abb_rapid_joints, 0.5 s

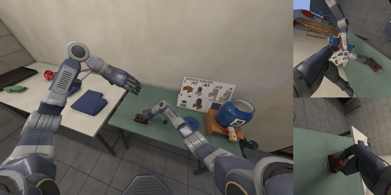R joints 6 40 -37 40 68 -62 -118, 571 -17 49, 38 14 -91, -34 94 0, 12, tips 16 31 124, 23 60 125, 7 57 126, -10 40 63, -21 40 57. L joints 33 74 -47 84 97 -96 -79, 509 97 447, 41 -19 -89, 47 88 3, 96, tips 15 32 111, 21 -125 112, 4 -126 112, -12 -126 109, -29 -120 89. Torso joints 723. Base. Camera 115 -3 786, 69 -3 -72, -4 -100 0
T_ROB_R: MoveAbsJ [6.3,40.5,-36.8,39.6,68.3,-61.6,-118.1], vmax, fine, tool0;
T_ROB_R: g_MoveTo 11.9;
T_ROB_R: Set_thumb [15.7,31.4,124.2];
T_ROB_R: Set_index [23.4,59.5,125.3];
T_ROB_R: Set_middle [6.8,57.1,125.7];
T_ROB_R: Set_ring [-9.6,40.2,62.8];
T_ROB_R: Set_little [-20.8,39.7,56.5];
T_ROB_L: MoveAbsJ [33.2,74.4,-47.5,84.5,96.6,-96.4,-78.6], vmax, fine, tool0;
T_ROB_L: g_MoveTo 96.0;
T_ROB_L: Set_thumb [15.3,31.8,110.8];
T_ROB_L: Set_index [20.8,-125.1,111.5];
T_ROB_L: Set_middle [4.0,-125.7,112.3];
T_ROB_L: Set_ring [-12.4,-126.2,109.0];
T_ROB_L: Set_little [-29.2,-120.2,89.1];
Set_torso [723.4];
Set_base [0.0,0.0,0.0];

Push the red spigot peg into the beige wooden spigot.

T_ROB_R: MoveAbsJ [7.0,40.4,-37.2,41.8,67.5,-62.6,-116.3], vmax, fine, tool0;
T_ROB_R: g_MoveTo 0.0;
T_ROB_R: Set_thumb [16.2,43.4,120.5];
T_ROB_R: Set_index [22.8,53.3,123.4];
T_ROB_R: Set_middle [6.1,49.7,122.4];
T_ROB_R: Set_ring [-9.5,41.1,57.0];
T_ROB_R: Set_little [-21.2,40.9,52.4];
T_ROB_L: MoveAbsJ [33.3,74.4,-47.5,84.5,96.6,-96.4,-78.5], vmax, fine, tool0;
T_ROB_L: Set_thumb [15.3,31.1,111.4];
T_ROB_L: Set_index [20.7,-125.1,111.6];
T_ROB_L: Set_middle [3.9,-126.1,111.9];
T_ROB_L: Set_ring [-12.6,-126.2,109.4];
T_ROB_L: Set_little [-29.4,-120.8,87.6];
Set_base [0.1,-0.1,0.0];
